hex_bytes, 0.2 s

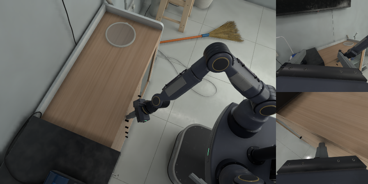R 8 1046 292, -65 74 -15, -22 0 98, 0. L 172 668 -43, -74 7 66, 65 28 70, 110. Camera 1755, 5 92 38, 100 -5 0

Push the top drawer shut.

8007FF800800800800FEF800800800800800800000
